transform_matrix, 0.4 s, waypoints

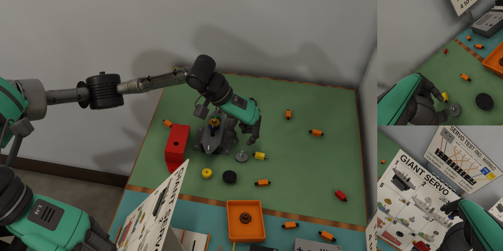R 486 -104 1053, 0 0 -100, 100 0 0, 96, tips 15 -12 123, 21 106 124, 4 106 125, -13 107 122, -28 104 102. L 700 340 871, 4 0 -100, -100 -1 -4, 7, tips 15 -31 124, 15 -63 125, 7 -43 74, -10 -41 66, -21 -39 60. Base. Camera 727 -358 1645, -16 67 -72, 98 22 -1
right matrix: 0.000 1.000 -0.001 0.486 1.000 0.000 0.000 -0.104 0.000 -0.001 -1.000 1.053; gripper: 0.096; thumb: 0.015 -0.012 0.123; index: 0.021 0.106 0.124; middle: 0.004 0.106 0.125; ring: -0.013 0.107 0.122; little: -0.028 0.104 0.102
left matrix: 0.011 -0.999 0.038 0.700 -1.000 -0.011 0.003 0.340 -0.003 -0.038 -0.999 0.871; gripper: 0.007; thumb: 0.015 -0.031 0.124; index: 0.015 -0.063 0.125; middle: 0.007 -0.043 0.074; ring: -0.010 -0.041 0.066; little: -0.021 -0.039 0.060
base: 0.000 0.000 0.000

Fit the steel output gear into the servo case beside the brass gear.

left matrix: 0.013 -0.999 0.046 0.705 -1.000 -0.013 0.004 0.340 -0.003 -0.046 -0.999 0.821; ring: -0.010 -0.041 0.065
